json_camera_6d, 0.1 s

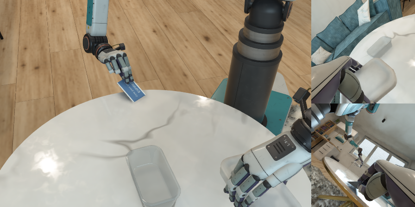R -88 -76 1049, 42 90 -12, 33 -27 -91, 0, tips 15 41 120, 23 52 120, 6 54 122, -8 29 66, -16 30 57. L 189 157 617, 0 77 64, 97 -15 18, 93, tips 14 10 121, 21 -100 120, 4 -96 123, -12 -95 119, -28 -93 102. Camera 1097, 0 -77 -64
{"right": {"position": [-0.088, -0.076, 1.049], "rotation": [0.847, -0.341, 0.408, 0.328, -0.268, -0.906], "gripper": 0.000, "thumb": [0.015, 0.041, 0.120], "index": [0.023, 0.052, 0.120], "middle": [0.006, 0.054, 0.122], "ring": [-0.008, 0.029, 0.066], "little": [-0.016, 0.030, 0.057]}, "left": {"position": [0.189, 0.157, 0.617], "rotation": [-0.233, -0.623, 0.747, 0.972, -0.146, 0.182], "gripper": 0.093, "thumb": [0.014, 0.010, 0.121], "index": [0.021, -0.100, 0.120], "middle": [0.004, -0.096, 0.123], "ring": [-0.012, -0.095, 0.119], "little": [-0.028, -0.093, 0.102]}}

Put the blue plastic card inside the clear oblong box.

{"right": {"position": [-0.084, -0.085, 1.011], "rotation": [0.861, -0.329, 0.388, 0.320, -0.243, -0.916], "gripper": 0.000, "thumb": [0.016, 0.052, 0.116], "index": [0.022, 0.047, 0.118], "middle": [0.005, 0.048, 0.119], "ring": [-0.008, 0.029, 0.063], "little": [-0.016, 0.031, 0.057]}, "left": {"position": [0.188, 0.160, 0.617], "rotation": [-0.232, -0.623, 0.747, 0.973, -0.146, 0.181], "gripper": 0.078, "thumb": [0.012, -0.025, 0.123], "index": [0.020, -0.085, 0.123], "middle": [0.004, -0.082, 0.123], "ring": [-0.012, -0.086, 0.120], "little": [-0.028, -0.093, 0.102]}}
